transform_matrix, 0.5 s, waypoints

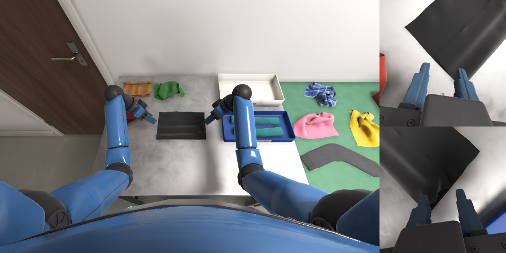R 547 -101 73, 3 47 -88, 74 -61 -30, 40. L 550 191 73, 5 -48 -88, -77 -57 27, 39. Base. Head 0 60. Camera 97 0 785, 50 0 -87, 0 -100 0
right matrix: 0.676 0.736 0.031 0.547 0.641 -0.608 0.469 -0.101 0.364 -0.298 -0.883 0.073; gripper: 0.040
left matrix: 0.632 -0.773 0.052 0.550 -0.663 -0.575 -0.480 0.191 0.401 0.269 -0.876 0.073; gripper: 0.039
base: 0.000 0.000 0.000
head: -0.001 1.050

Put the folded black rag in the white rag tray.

right matrix: 0.389 0.919 0.061 0.549 0.881 -0.390 0.266 -0.084 0.268 -0.049 -0.962 0.083; gripper: 0.044
left matrix: 0.369 -0.927 0.070 0.551 -0.889 -0.374 -0.264 0.175 0.271 0.035 -0.962 0.083; gripper: 0.044
